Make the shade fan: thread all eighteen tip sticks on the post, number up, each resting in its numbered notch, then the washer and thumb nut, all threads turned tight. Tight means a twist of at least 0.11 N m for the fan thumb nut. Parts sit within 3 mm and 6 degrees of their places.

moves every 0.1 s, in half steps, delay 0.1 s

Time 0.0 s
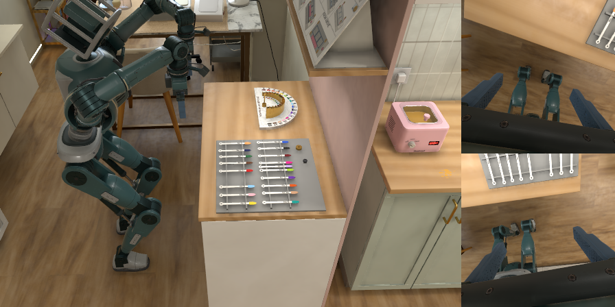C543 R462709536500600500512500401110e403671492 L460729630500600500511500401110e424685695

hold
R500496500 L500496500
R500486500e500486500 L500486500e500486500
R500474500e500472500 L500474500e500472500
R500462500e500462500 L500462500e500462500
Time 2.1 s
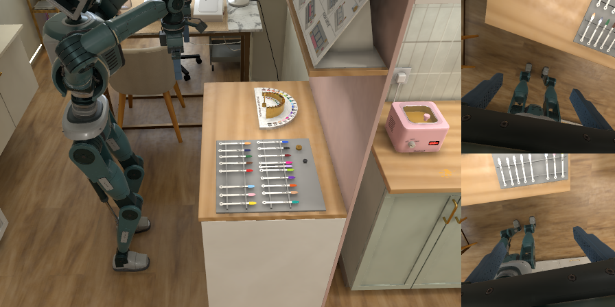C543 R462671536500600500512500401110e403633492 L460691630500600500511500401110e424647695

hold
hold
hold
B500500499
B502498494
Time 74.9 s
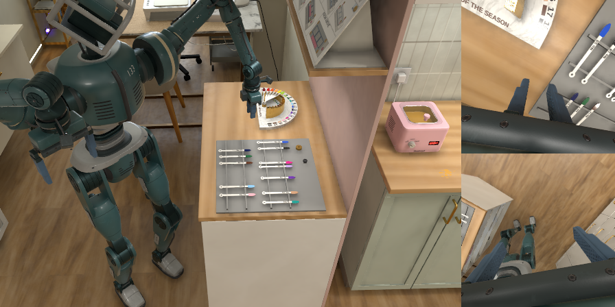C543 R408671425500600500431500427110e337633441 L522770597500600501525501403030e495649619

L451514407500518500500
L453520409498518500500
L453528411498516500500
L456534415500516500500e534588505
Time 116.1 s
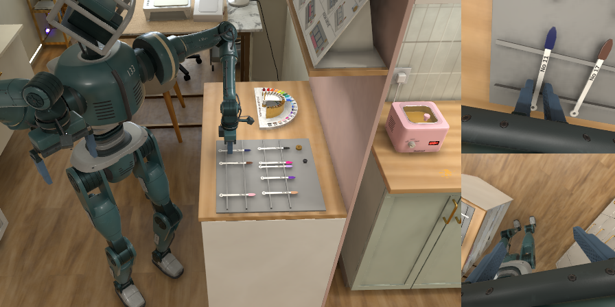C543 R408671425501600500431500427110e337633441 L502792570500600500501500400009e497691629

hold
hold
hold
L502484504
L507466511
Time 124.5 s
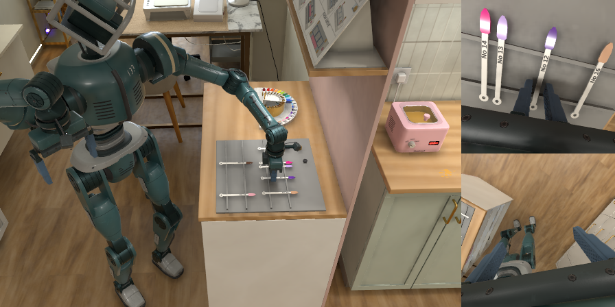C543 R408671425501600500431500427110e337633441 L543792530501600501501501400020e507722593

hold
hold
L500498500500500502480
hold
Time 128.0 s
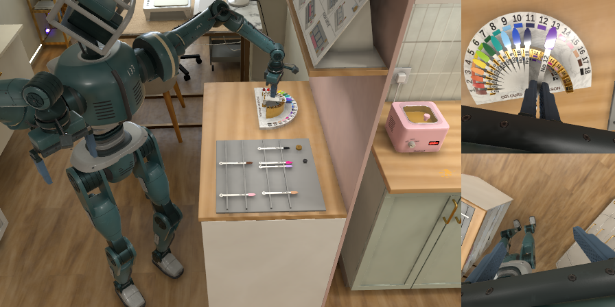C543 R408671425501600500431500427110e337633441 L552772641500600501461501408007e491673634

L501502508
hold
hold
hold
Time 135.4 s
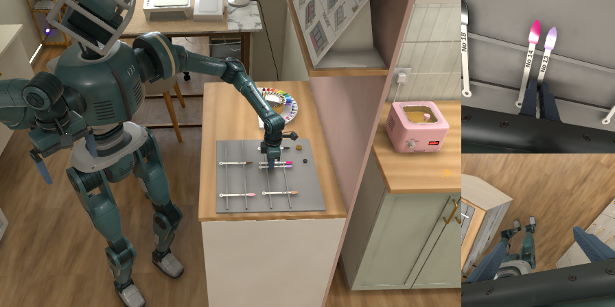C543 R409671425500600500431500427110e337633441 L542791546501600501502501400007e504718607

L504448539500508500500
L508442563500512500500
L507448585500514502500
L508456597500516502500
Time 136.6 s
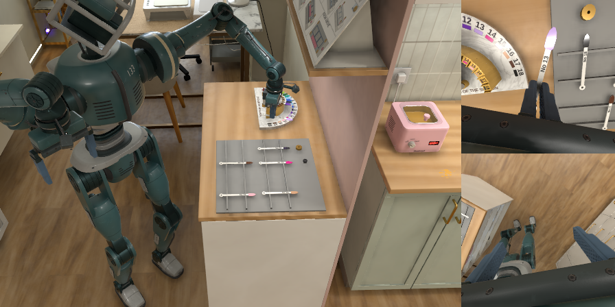C543 R408671425501600500431500427110e337633441 L548770606501600501464501407007e493671632

L511502610500520500500
L511502610500520500500
L510504604502520500500
L509506591502518500500
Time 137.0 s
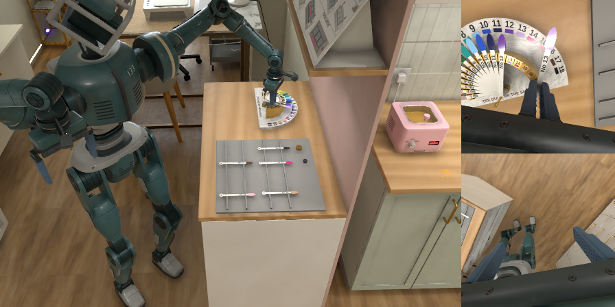C543 R408671425501600500431500427110e337633441 L550771630500600501451501413007e491670634

L505506567502514500500
L504506543500510500500
L502506522
L501504510
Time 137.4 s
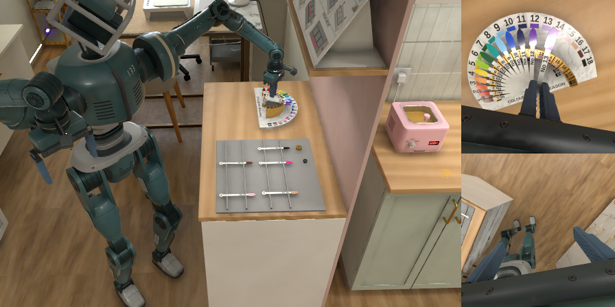C543 R408671425501600500431500427110e337633441 L551772641500600501445501417007e491672634

hold
hold
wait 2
L500502500
L500504500
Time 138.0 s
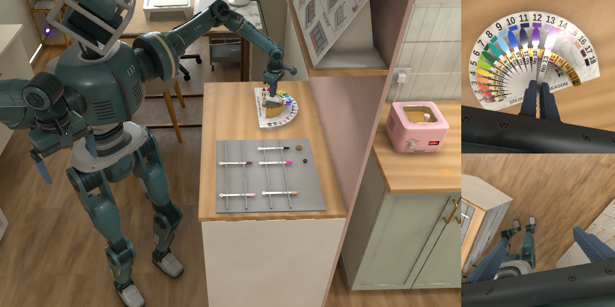C543 R408671425501600500431500427110e337633441 L551772641500600501445501417007e491672634

L500506500
L500508500
L500510500
L500510500
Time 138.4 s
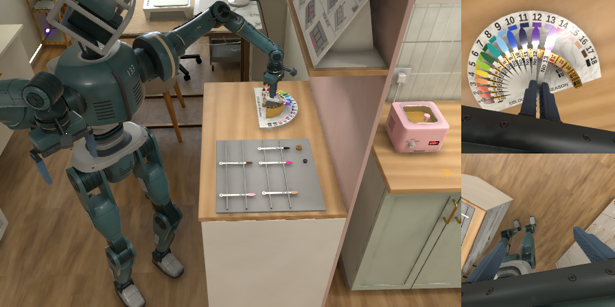C543 R408671425501600500431500427110e337633441 L551774641500600501445501417007e492673634

L500510502
L500510502
L500510500
L500510498
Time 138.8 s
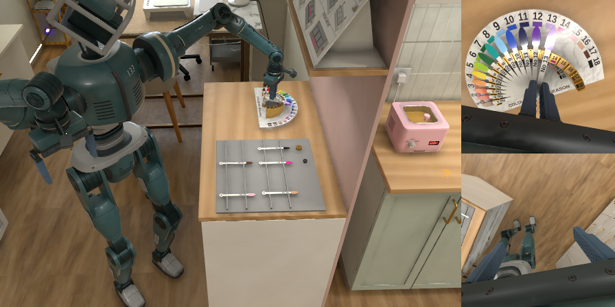C543 R408671425501600500431500427110e337633441 L551776641500600501445501417007e492675634

L500510500
L500510500
L500510500
L500508500
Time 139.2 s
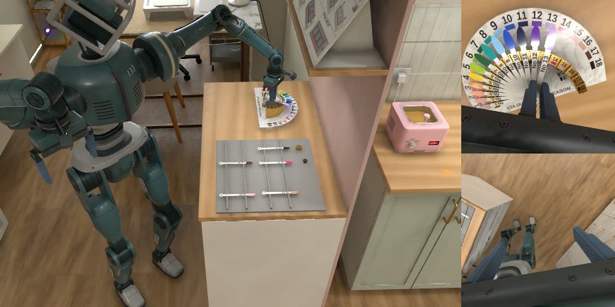C543 R408671425501600500431500427110e337633441 L551779641500600501445501417007e493677633

L500508500
L500506500
L500504500
L500502500500500500510
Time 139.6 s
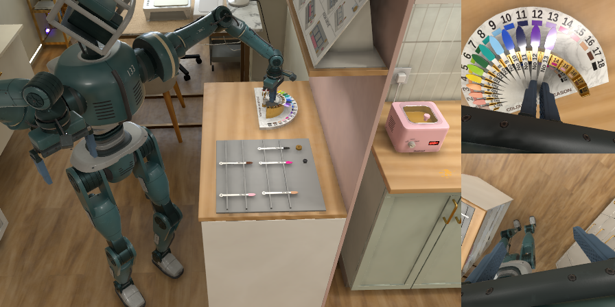C543 R408671425501600500431500427110e337633441 L551780641500600501445501417007e493677633

L500502500500502500507
hold
hold
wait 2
L499482494500498500516
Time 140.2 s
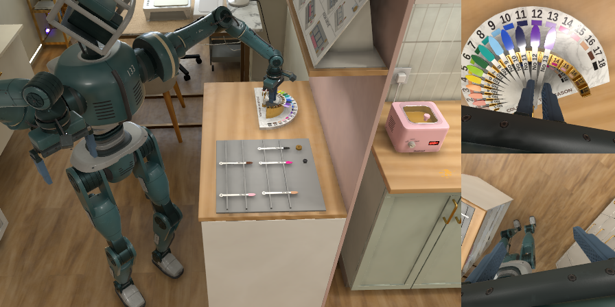C543 R408671425501600500431500427110e337633441 L551780641500600501444501417014e493678633

L498466484500496500500
L496458459500492500500
L493462431500486500500
L491476411500482500500
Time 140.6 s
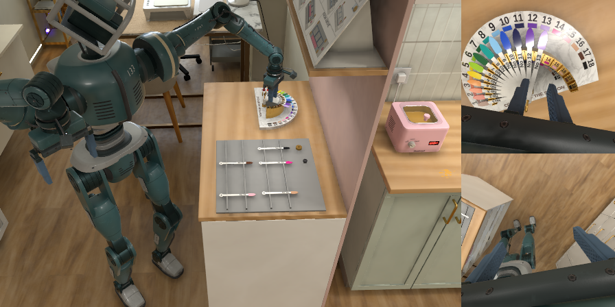C543 R408671425501600500431500427110e337633441 L550773635500600501448501414030e491671634

L490492398500480500500
L491500393500480500500
L489500390500480500500
L489500390500478500500
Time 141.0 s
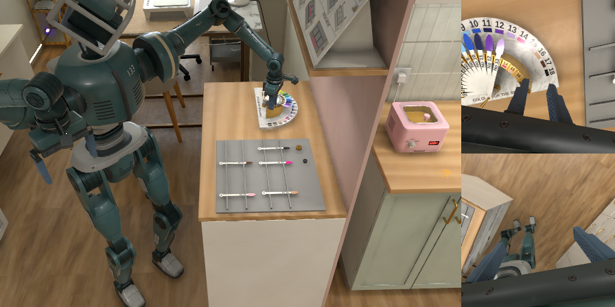C543 R408671425500600500431500427110e337633441 L548771612501600501461501408030e493671633

L489502392498478500500
L491504393498478500500
L491508393500478500500
L491512393500480502500
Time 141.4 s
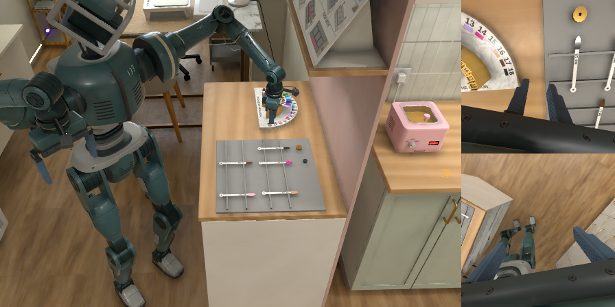C543 R408671425500600500431500427110e337633441 L546772588501600501476501403030e497683630

L491516393498480500500
L491522395498480500500
L488530398500480500500e524584446
L491540411500482500500
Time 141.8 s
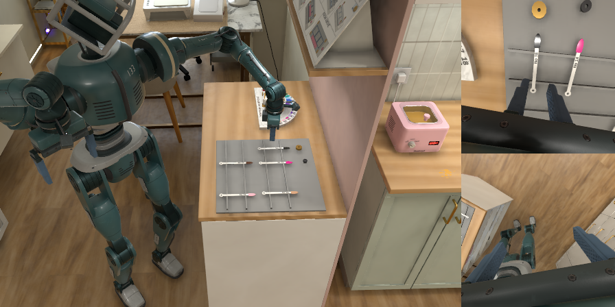C543 R408671425501600500431500427110e337633441 L544776565501600500492500400030e502702621

L494544425500486500500
L495540453500492500500
L498532478
L499518494
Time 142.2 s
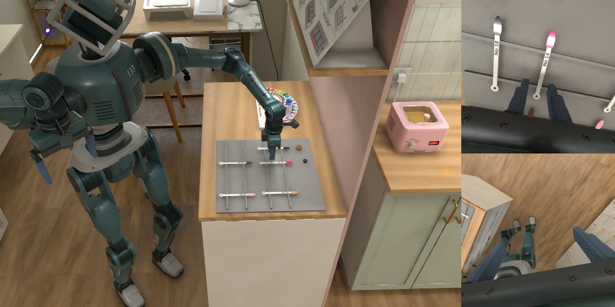C543 R408671425501600500431500427110e337633441 L543785551501600501501501400030e504713612

hold
L500500500500498500500
hold
hold
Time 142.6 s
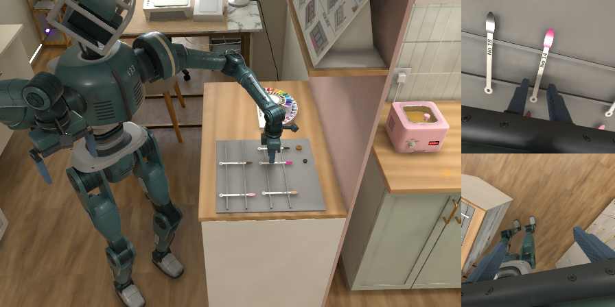C543 R408671425501600500431500427110e337633441 L543786551501600501501501400030e504713612

L500508500498500500490
L500516500
L500522500
L500522500
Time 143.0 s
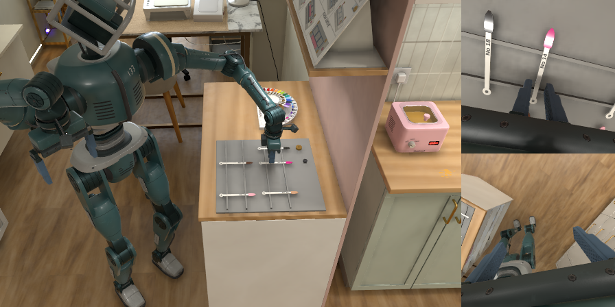C543 R408671425501600500431500427110e337633441 L543788551501600500501500400020e504714611

L500516500
L500512500
hold
L500504502
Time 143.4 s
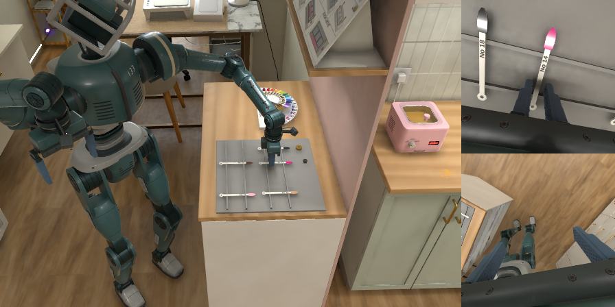C543 R408671425501600500431500427110e337633441 L543792551501600500501500400020e503716611

L500502500500500500480
L500500500
hold
hold
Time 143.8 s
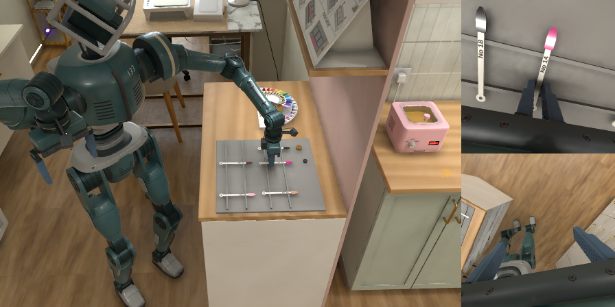C543 R408671425501600500431500427110e337633441 L543792551501600500501500400008e503716611

hold
hold
L500484504500502500500
L501466512500504500500
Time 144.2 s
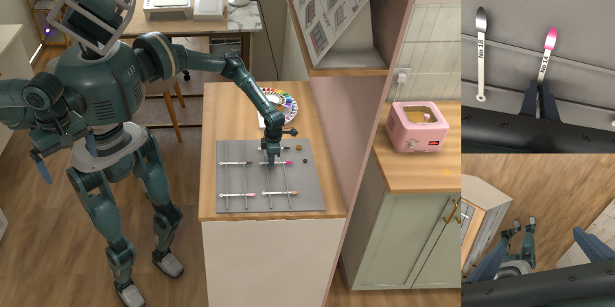C543 R409671425500600500431500427110e337633441 L543791551501600500501500400007e503715611

L503450534500508500500
L504444557500514500500
L506446577500520500500
L507454589500522500500
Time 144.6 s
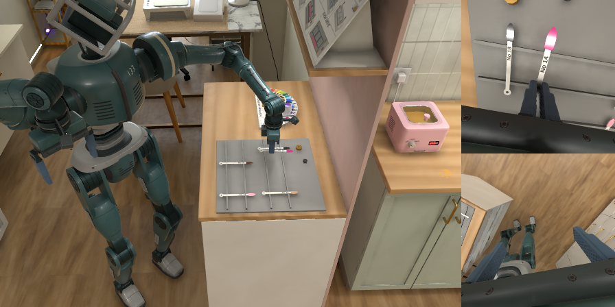C543 R408671425501600500431500427110e337633441 L544779563501600500490500400007e502703621

L508462595500524502500
L508470599500524502500
L510478604500524500500
L510484604500526500500
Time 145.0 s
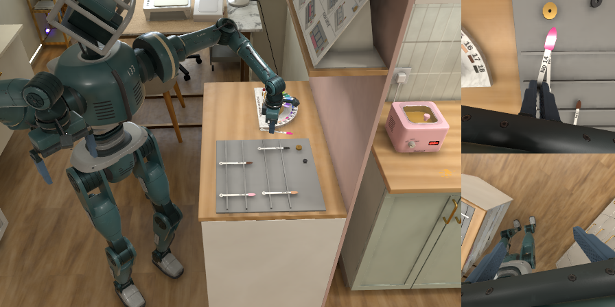C543 R408671425501600500431500427110e337633441 L546772584501600500472500404007e497683630

L510488604502526500500
L510492604502526500500
L508496603500526500500
L510498604500528500500
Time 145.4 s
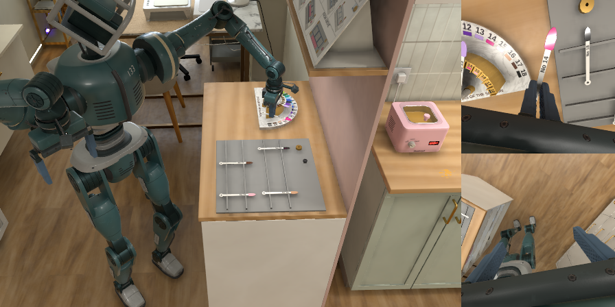C543 R408671425501600500431500427110e337633441 L547770607500600500454500411007e493670632

L509500605500528500500
L508504603500526500500
L508504595502524500500
L508506583502522500500
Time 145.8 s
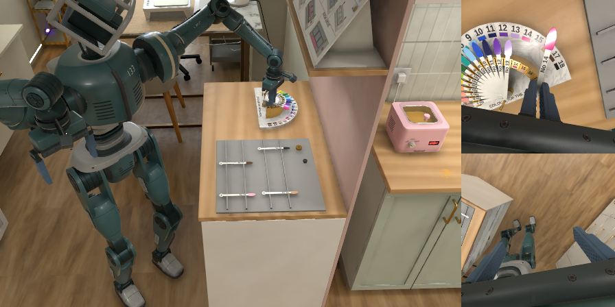C543 R408671425501600500431500427110e337633441 L549771630500600500438500421007e491669634

L504506561500518500500
L502506538500512500500
L502506518
L501504506
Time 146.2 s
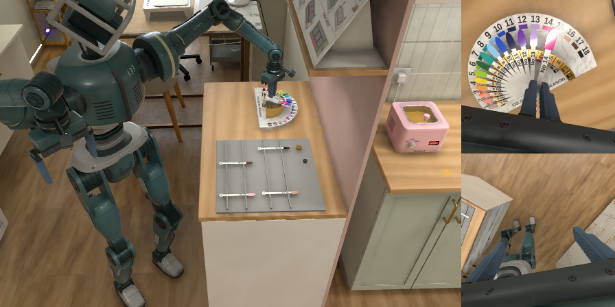C543 R408671425501600500431500427110e337633441 L550772639500600500431500427007e491671634

L500502502
hold
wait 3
L500502502
L500504502
